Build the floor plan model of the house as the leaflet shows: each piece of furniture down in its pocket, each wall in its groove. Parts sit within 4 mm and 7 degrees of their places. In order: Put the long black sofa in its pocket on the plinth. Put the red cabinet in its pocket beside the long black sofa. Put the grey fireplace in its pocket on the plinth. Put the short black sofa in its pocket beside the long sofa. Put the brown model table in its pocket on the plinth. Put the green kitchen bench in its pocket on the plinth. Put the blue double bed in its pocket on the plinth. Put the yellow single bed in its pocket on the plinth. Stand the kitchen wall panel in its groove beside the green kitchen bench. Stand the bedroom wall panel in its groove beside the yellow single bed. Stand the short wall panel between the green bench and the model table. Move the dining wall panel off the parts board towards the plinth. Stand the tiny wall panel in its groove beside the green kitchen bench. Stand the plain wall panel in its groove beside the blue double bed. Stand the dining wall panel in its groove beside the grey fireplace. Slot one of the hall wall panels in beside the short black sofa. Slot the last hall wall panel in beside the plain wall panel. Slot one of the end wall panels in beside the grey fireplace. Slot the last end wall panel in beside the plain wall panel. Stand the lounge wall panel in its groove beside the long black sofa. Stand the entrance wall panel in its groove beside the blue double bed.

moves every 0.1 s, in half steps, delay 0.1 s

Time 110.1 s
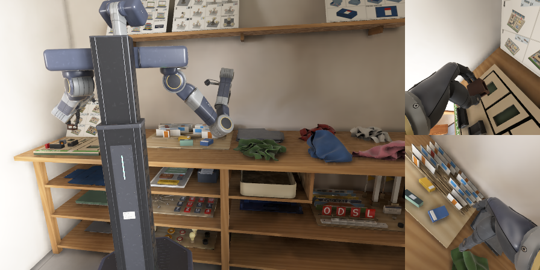C514 R526557619500600500492500600096t515488623i521606624m504606625r487607622l472604602e520563544 L280580663484598491597514478034t515479624i524430625m506429625r490457556l478458551e317544584

L491508500501490502500
L497502499
hold
hold
hold
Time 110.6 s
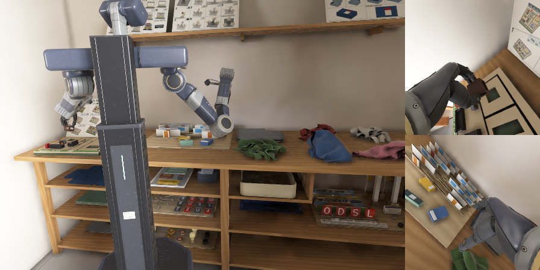C514 R526557619500600500492500600096t515488623i521606624m504606625r487607622l472604602e520563544 L275582665483598490598515486034t515479624i524430625m506429625r490457556l478458551e318542587

hold
hold
L502500499
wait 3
L496512493503498501500
L494530492504498503500
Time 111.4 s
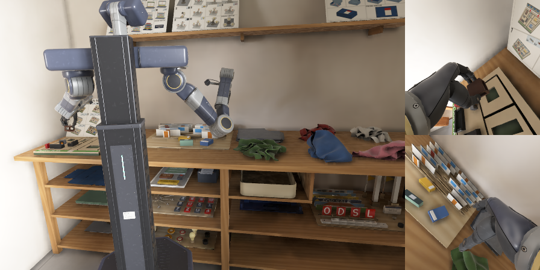C514 R526557619500600500492500600096t515488623i521606624m504606625r487607622l472604602e520563544 L275583665483598490598516487034t515479624i524430625m506429625r490457556l478458551e319542587

L496542493
L500548496
L499544498
L499536498
L501524497
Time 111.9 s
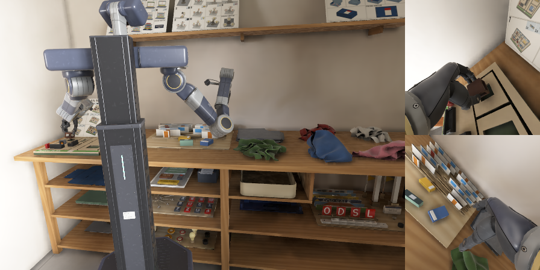C514 R526557619500600500492500600096t515488623i521606624m504606625r487607622l472604602e520563544 L275594664482598491598517487034t515479624i524430625m506429625r490457556l478458551e320546586

L502512499
L502504499
L503500501
L506500503
L509500504502500499500
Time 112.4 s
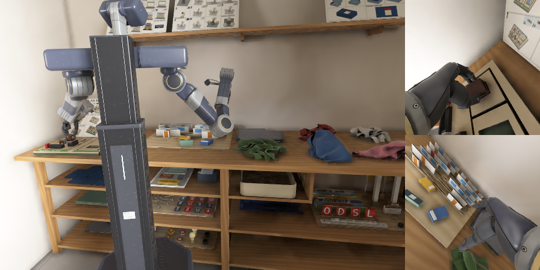C514 R526557619500600500492500600096t515488623i521606624m504606625r487607622l472604602e520563544 L276597665482598491598517487034t515479624i524430625m506429625r490457556l478458551e322546587

L502502499508500489500
L494506494512500480500
L491508491513502477500
L488510490512502480500
L492508493508500489500
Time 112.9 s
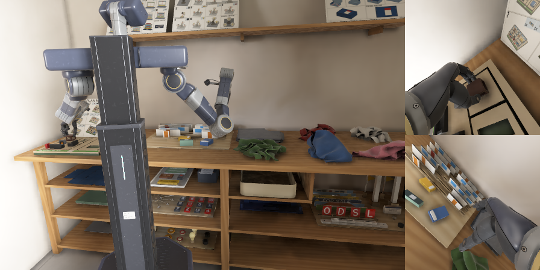C514 R525557619500600500492500600096t515488623i521606624m504606625r487607622l472604602e520563544 L275599664496600499599504488034t515479624i524429625m506429625r490457556l478458551e320548584

L495506496503500496500
L498502496
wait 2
Lt501484497i499508499m500508498
Lt500494499i500503499m500503499
Lt500501500i500499500m500499500
Lt500502500i500498500m500498500
Lt500503500i500497500m500497500
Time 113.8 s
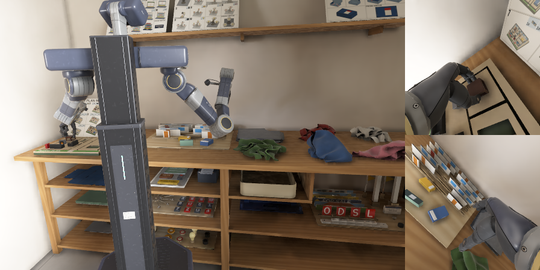C514 R526557619500600500492500600096t515488623i521606624m504606625r487607622l472604602e520563544 L274600664499600501599501487036t515480624i524429625m507429625r490457556l478458551e319549582

Lt500503500i500496500m500496500
Li500497500
Lt500501500r500502504l500501503
L501496497i500499500m500499500r500501503
L501484497r500502507l501502506
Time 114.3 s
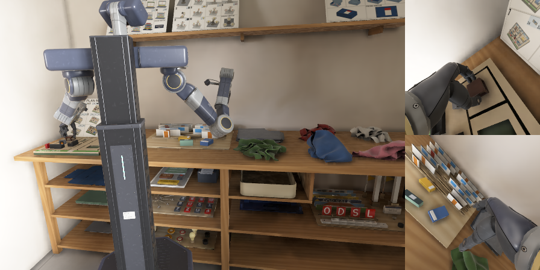C514 R526557619500600500492500600096t515488623i521606624m504606625r487607622l472604602e520563544 L274600664499600501599501487044t515484624i524424625m507424625r490457557l478459551e319549582

L501468497t500496500i500503500m500503500r500502508l501502507
L506444499500508500500t500493499i500503500r500501506l501501505e484488495
L518430500500516500500t500497500e480490488
L550440501500524500500t500494499i500502500m500503499e489504483
L582462502500530500500t500501500i500500501m499500500
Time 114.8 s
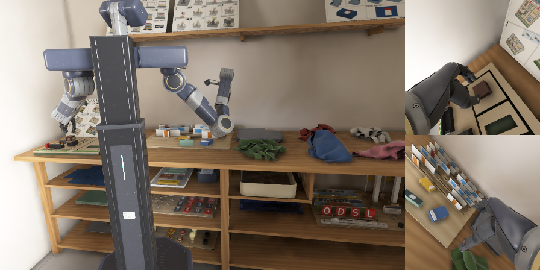C514 R526557619500600500492500600096t515488623i521606624m504606625r487607622l472604602e520563544 L276589664499600502598501482037t515479624i524427625m507427625r490460566l479461559e316548580

L600480501499530498500i500499500
L607492502499530498500i500499500
L607500502500534500500t500501501
L606500500500536500500m501500500e513520491
L606500500499536498500e512514496
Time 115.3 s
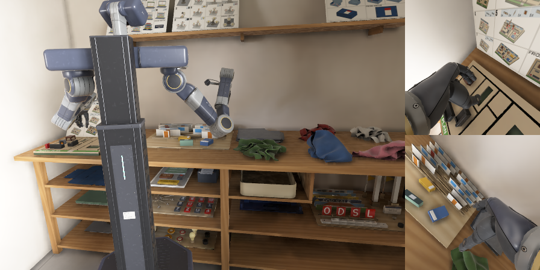C514 R526557619500600500492500600096t515488623i521606624m504606625r487607622l472604602e520563544 L305584665499600502587502450038t515480624i524426625m506427625r490459566l479461559e319556575

L606500498499536498500e515514499
L606500496499536498500e516514501
L606500496499538498500e515512503
L605500494500538500500e517510507
L604498492500536500500e518508509
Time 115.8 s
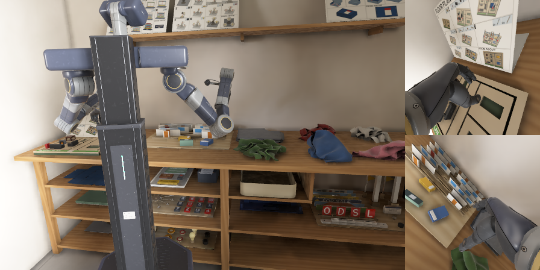C514 R526557619500600500492500600096t515488623i521606624m504606625r487607622l472604602e520563544 L333584664500600501567501425038t515480625i524426625m507427625r490459566l479461559e322559574

L605500489499536498500e519506510
L604500488499538498500e518504513
L603498486500538500500e517502516
L604498483500536500500e518500517
L603500481499536498500e521500518
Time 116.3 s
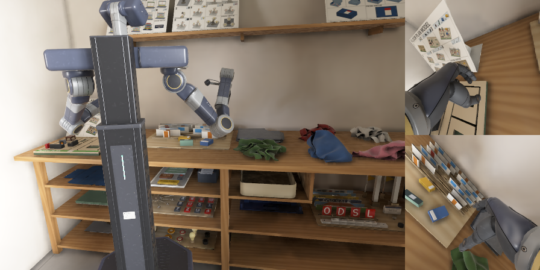C514 R526557619500600500492500600096t515488623i521606624m504606625r487607622l472604602e520563544 L365583661500600501533501405038t515479625i524426625m507427625r490459566l479461559e328561578

L602500480499536498500e522498520
L601498478500536500500e523496522
L601498476500536500500e526496523
L600498472499524498500e535496527
L601498469500512500500e545494533
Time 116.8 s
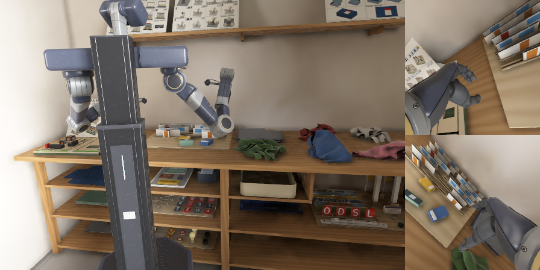C514 R526557619500600500492500600096t515488623i521606624m504606625r487607622l472604602e520563544 L392584656500600500501500400038t515479625i524426625m507427625r490459566l479461559e334560583

L601500469e554492535
L600500467e561492533
L599498465e564490532
L598498462e569488527
L598498462e571486523
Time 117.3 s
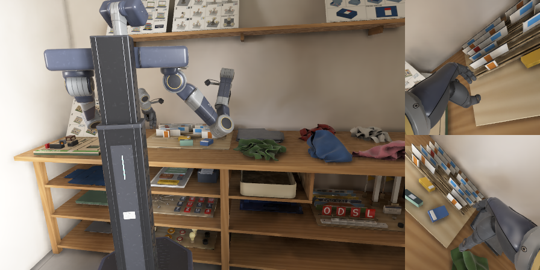C514 R526557619500600500492500600096t515488623i521606624m504606625r487607622l472604602e520563544 L420584647500600500496500400038t515479625i524426625m507427625r490459566l479461559e350558593

L597498460e577484521
L597498457e579482517
L597498457
L597498457
L596500458
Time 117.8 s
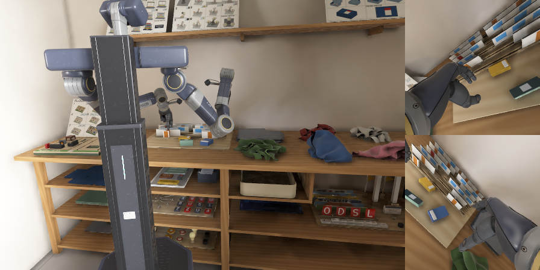C514 R526557619500600500492500600096t515488623i521606624m504606625r487607622l472604602e520563544 L448584636500600500496500400038t515479625i524426625m507427625r490459566l479461559e372553597

L589504459
L580506462e571478489
L555512471e549484490
L530514484
L510510493
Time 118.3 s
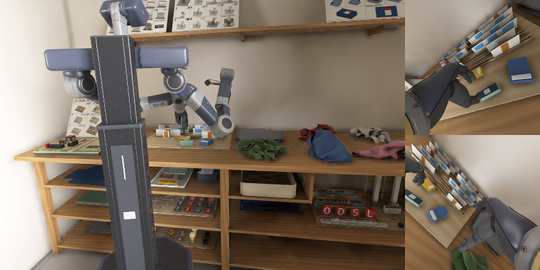C514 R526557619500600500492500600096t515488623i521606624m504606625r487607622l472604602e520563544 L472586626499600500496500400038t515480625i524426625m507427625r490459566l479461559e393548594

L501502497
hold
hold
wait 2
L496498497
hold
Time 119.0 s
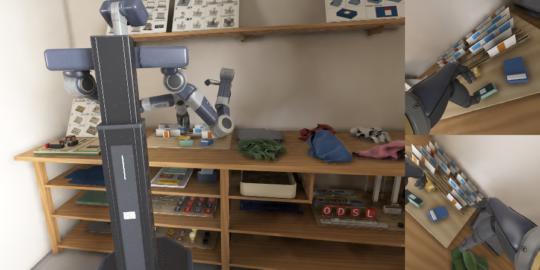C514 R526557619500600500492500600096t515488623i521606624m504606625r487607622l472604602e520563544 L473587626500600500496500400038t515479625i524426625m507427625r490459566l479461559e393548594

L496498497
hold
hold
L497520499499502498500
L497540499499504498500
L495546498
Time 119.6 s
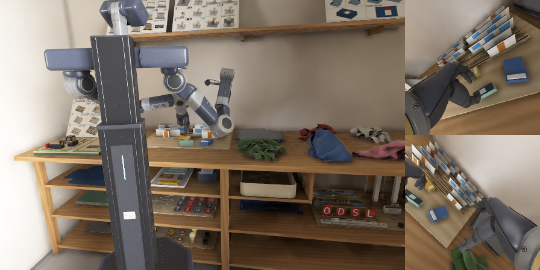C514 R526557619500600500492500600096t515488623i521606624m504606625r487607622l472604602e520563544 L472590626500600499495500400038t515479625i524426625m507427625r490459566l479461559e392550593

L496544497
L499542498
L499534498
L498524496
L499516498
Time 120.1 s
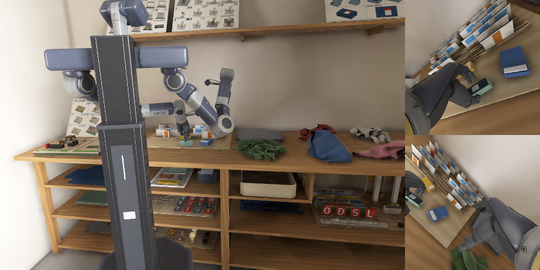C514 R526557619500600500492500600096t515488623i521606624m504606625r487607622l472604602e520563544 L472601626500600500494500400038t515479625i524426625m507427625r490459566l479461559e391554591

L497508499
hold
hold
Lt500495500i500504500m500504500
Lt500494500i500505500m500505500
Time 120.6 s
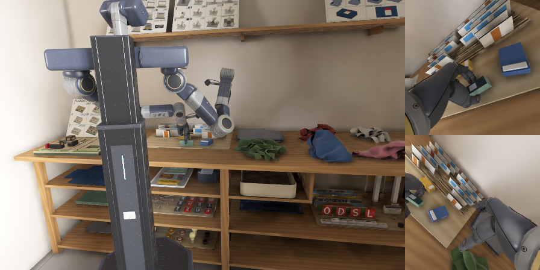C514 R526557619500600500492500600096t515488623i521606624m504606625r487607622l472604602e520563544 L472603626500600500494500400036t515479625i524427625m507427625r490459566l479461559e391554591

Lt500494500i500505500m500505500
Lt500495500i500505500m500505500
Lt500495500i500505500m500505500
Lt500495500i500505500m500505500
Lt500500499i500505500m500502500
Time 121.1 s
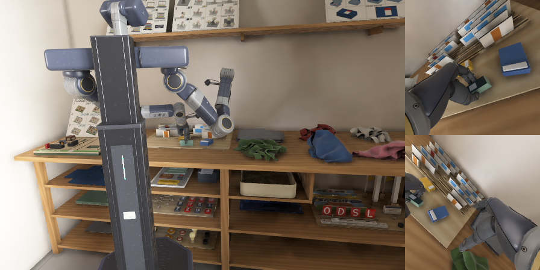C514 R526557619500600500492500600096t515488623i521606624m504606625r487607622l472604602e520563544 L472603626500600500494500400022t515471625i524434626m507435625r490459566l479461559e391554591

Lt501492498i499503499m499503499
Lt501484495i499506498m499506497r500500497l500500498
Lt502476492i498509497m499509496
Lt502479493r500500497l501500497
Lt502479493i498511497m500510496r500500497
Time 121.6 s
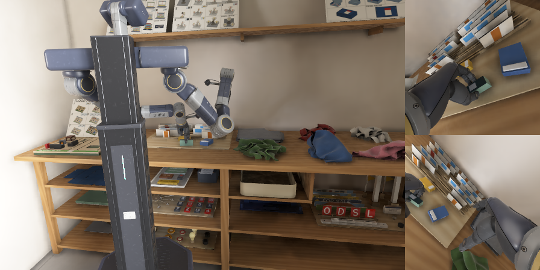C514 R526557619500600500492500600096t515488623i521606624m504606625r487607622l472604602e520563544 L472603626500600500494500400019t515469624i523435625m506436625r490460563l479461557e391554591

Ll501499498
Lr500500497l500500498
hold
L499496498r500499497l500500498
L499484498
L499464498r500499497l500499498
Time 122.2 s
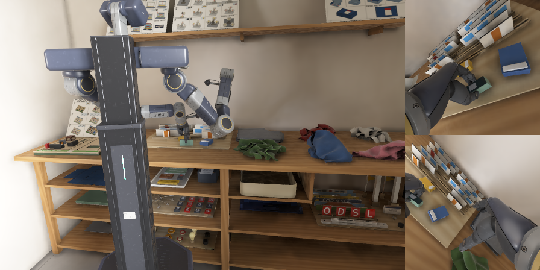C514 R526557619500600500492500600096t515488623i521606624m504606625r487607622l472604602e520563544 L472603626500600500494500400019t515469624i523436626m507436625r490459559l479460554e391554591

L499436498e505474518
L494416501500498500500e506466524
L472420519498490501500r499499499l500499499
L448436539496480502500
L429460554496478502500
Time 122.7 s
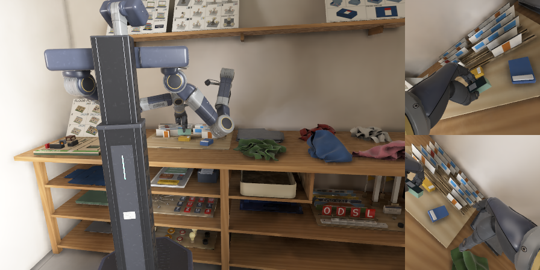C514 R526557619500600500492500600096t515488623i521606624m504606625r487607622l472604602e520563544 L468585629500600499500499400019t515469624i523436626m507436625r490458556l478459552e391549595

L417482562498482501500
L414494564498482501500
L411498563496478502500e453498514
L412500560496476502500e455496513
L411498558498476501500e457498509
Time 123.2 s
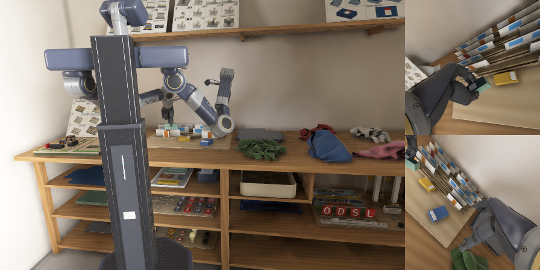C514 R526557619500600500492500600096t515488623i521606624m504606625r487607622l472604602e520563544 L445581647500600496520496402018t515469624i523436626m507436625r490458556l478459551e379548600

L407498556498476501500e458500506
L406498554498476501500e458498506
L405498551498476501500
L403498547497476499500
L400498542497476499500
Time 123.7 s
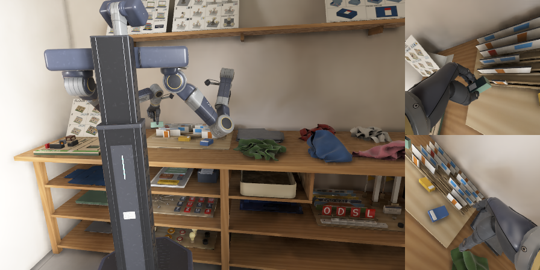C514 R526557619500600500492500600096t515488623i521606624m504606625r487607622l472604602e520563544 L420581662501600493542494410018t515469624i523436626m507436625r490458556l478459551e366548602

L400498537496474502500
L397498532496474502500e460492501
L395498528497474499500e456494498
L394498522497474499500e456496494
L393498516497476499500
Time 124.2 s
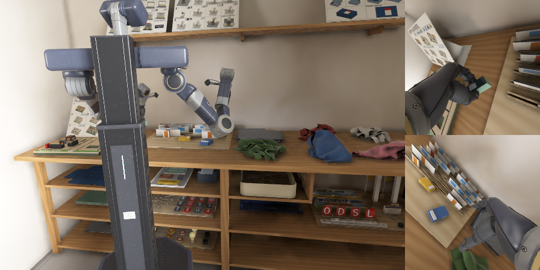C514 R526557619500600500492500600096t515488623i521606624m504606625r487607622l472604602e520563544 L391581672503599490563490423018t515469624i523436626m507436625r490458556l478459551e355547601

L392498510497476499500
L393500503497474499500
L392498496497474499500
L390498493497476499500
L391498487497476499500e455498483
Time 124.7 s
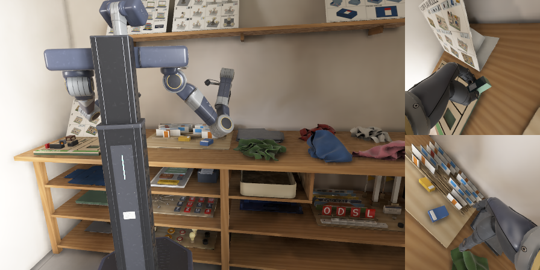C514 R526557619500600500492500600096t515488623i521606624m504606625r487607622l472604602e520563544 L361581674507599488580487441018t515469624i523436626m507436625r490458556l478459551e343548598

L392498485499476498500e455496483
L393498482499476498500e458498481
L393498477497476499500e462498479
L394498475497476499500e462496479
L395498472498478496500
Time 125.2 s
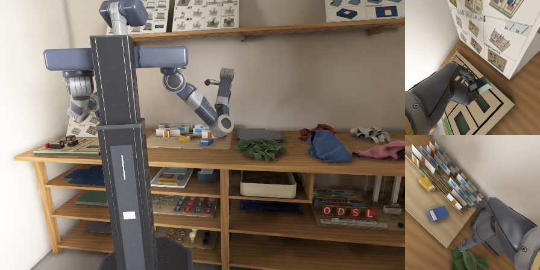C514 R526557619500600500492500600096t515488623i521606624m504606625r487607622l472604602e520563544 L332581670511599488591485462018t515469624i523436626m507436625r490458556l478459551e331548593

L395500469499480498500
L395500469497482499500t501480494m499511496r500499499
L402506468497482499500
L413510472499482498500
L442514481499484498500
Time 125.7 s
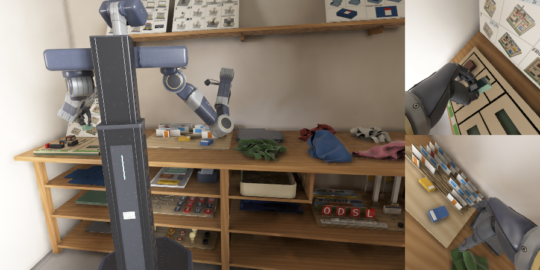C514 R526557619500600500492500600096t515488623i521606624m504606625r487607622l472604602e520563544 L303582662516598489596482480018t514470624i523436625m506436625r490457556l478459551e322547586

L472512490500488500500
L491506496501494502500
hold
hold
hold
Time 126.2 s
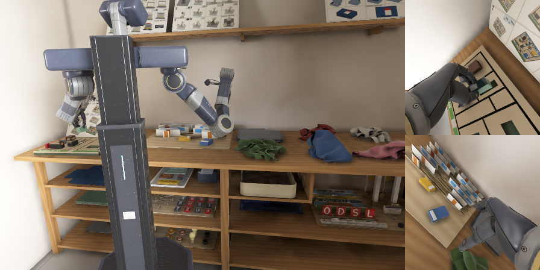C514 R526557619500600500492500600096t515488623i521606624m504606625r487607622l472604602e520563544 L297584660517598490597482487018t514470624i523436625m506436625r490457556l478459551e320547585

hold
hold
L502500499
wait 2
L501498497
hold
L499500498501500497500
L496512497504496495500
L493528495506494494500
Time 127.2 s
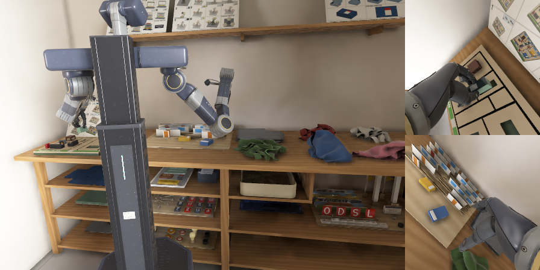C514 R526557619500600500492500600096t515488623i521606624m504606625r487607622l472604602e520563544 L298585660518598491597481487018t514470624i523436625m506436625r490457556l478459551e320547585

L494542497e499512489
L496546497
L499544498
L502536499502500499500
L501522497
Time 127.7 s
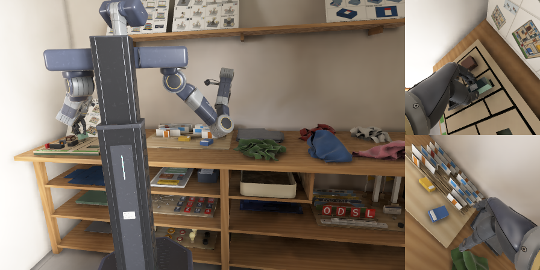C514 R526557619500600500492500600096t515488623i521606624m504606625r487607622l472604602e520563544 L297596660521598493597479489018t514470624i523436625m506436625r490457556l478459551e321551583

L501512497
L499506498
L498502501
L494502506
L491504509501500502500
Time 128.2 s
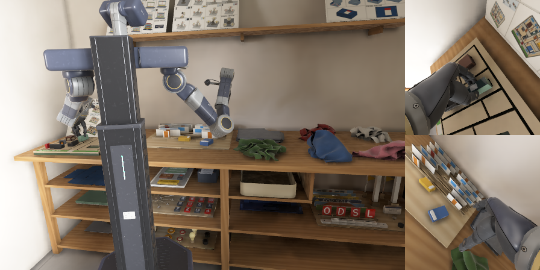C514 R526557619500600500492500600096t515488623i521606624m504606625r487607622l472604602e520563544 L296599661521598494597479489018t514470624i523436625m506436625r490457556l478459551e322551583

L497504504506500511500
L505502497511502521500
L510506493513502525500
L509510491514500522500
L507510492
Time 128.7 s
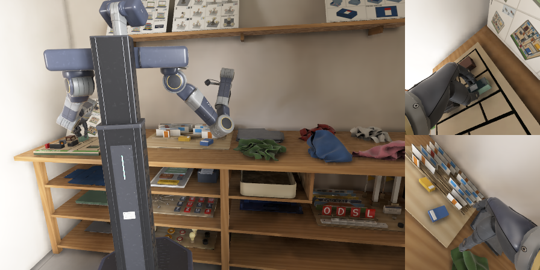C514 R526557619500600500492500600096t515488623i521606624m504606625r487607622l472604602e520563544 L297600661506600501599494487018t514471625i523437625m506437625r490457556l478459551e323556579

L503508494502500504500
L500508496
L500508496
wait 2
L500496496
L498486496i500509497m499508497
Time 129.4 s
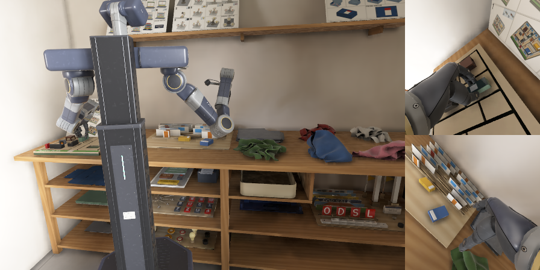C514 R526557619500600500492500600096t515488623i521606624m504606625r487607622l472604602e520563544 L298600660503600503599498487018t514471625i523437625m506437625r490457556l478459551e323559576

L495480498494500489500
L492478498490500481500
L492480498486500478500
L492480498487498480500
L496466497493500488500
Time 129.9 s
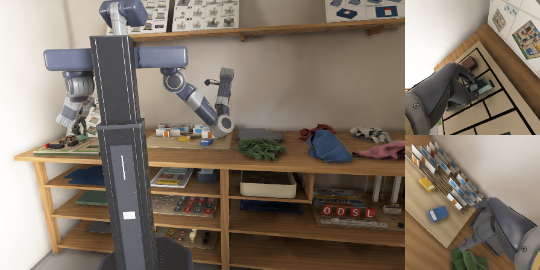C514 R526557619500600500492500600096t515488623i521606624m504606625r487607622l472604602e520563544 L297596660517598495598483488018t514471625i524437625m506437625r490457556l478459551e322554580

L499452498
L499452498e489478508
L499462498
L501480497t503478493m500509496
L501494497499500498500
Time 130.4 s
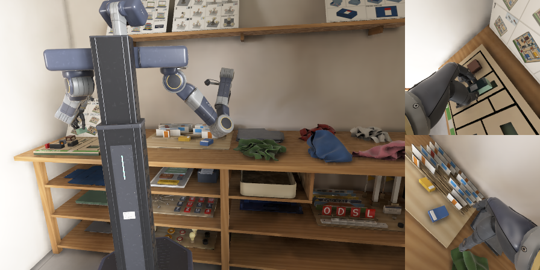C514 R526557619500600500492500600096t515488623i521606624m504606625r487607622l472604602e520563544 L297585660520598493597479488018t514470625i524437625m506437625r490457556l478459551e319548583

hold
hold
L501506502498496501500
L502516504498492501500
L501532502
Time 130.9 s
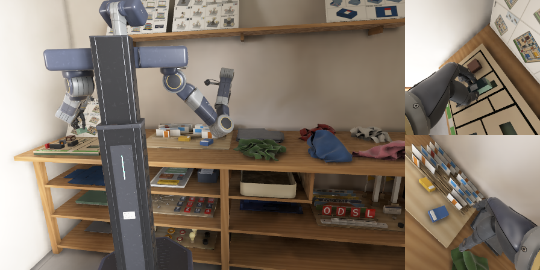C514 R526557619500600500492500600096t515488623i521606624m504606625r487607622l472604602e520563544 L297587660520598492597479491018t514470625i524437625m506436625r490457556l478459551e319548584

L500544500
L499544498
L499536498
L501524497
L501512497
